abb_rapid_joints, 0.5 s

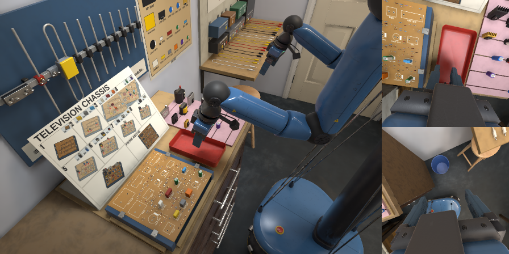R joints -10 -3 122 -3 -102 9, 456 -159 117, 30 0 -96, 0 -100 0, 94. L joints 32 0 116 5 -102 -18, 426 408 103, 25 6 -97, 21 -98 0, 28. Torso joints 811. Base. Camera 64 842 707, 49 -53 -69, -76 -64 -4
T_ROB_R: MoveAbsJ [-10.3,-2.9,121.5,-3.0,-101.7,9.0], vmax, fine, tool0;
T_ROB_R: g_MoveTo 94.0;
T_ROB_L: MoveAbsJ [31.8,0.4,115.6,4.9,-101.7,-18.2], vmax, fine, tool0;
T_ROB_L: g_MoveTo 27.6;
Set_torso [811.0];
Set_base [0.0,0.0,0.0];

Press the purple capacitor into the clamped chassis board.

T_ROB_L: MoveAbsJ [12.5,-3.6,117.7,0.2,-99.2,-0.6], vmax, fine, tool0;
